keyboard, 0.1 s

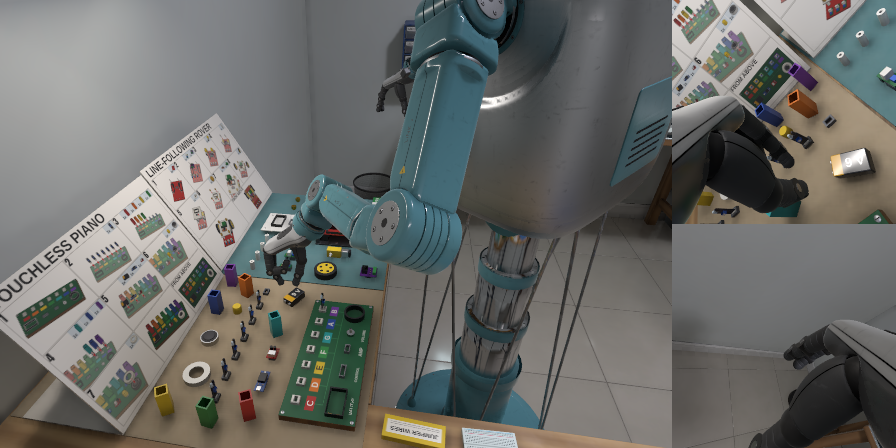R 166 413 1303, 0 100 0, -62 0 78, 96, tips 15 -12 123, 21 106 124, 4 106 125. L -113 580 713, 4 99 -11, 99 -5 -16, 7, tips 15 -30 125, 15 -63 126, 7 -43 72. Base. Camera 668, -1 53 85, 100 2 0

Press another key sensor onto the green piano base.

L> a21 f5 w4 i2 j1
